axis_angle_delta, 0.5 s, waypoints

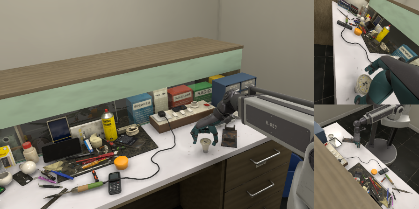R 407 -391 57, 0 9 -100, 100 1 0, 68, tips 15 6 122, 23 89 123, 6 89 123, -9 31 78, -18 32 70. Camera 278 444 653, 34 -84 -43, -94 -34 -8

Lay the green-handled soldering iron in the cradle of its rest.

position: 0.8 -0.1 4.1; gripper: 6.6; thumb: 0.0 0.2 0.0; index: 0.0 0.0 0.0; middle: 0.0 -0.1 0.0; ring: 0.0 0.0 -0.1; little: 0.0 0.1 0.1
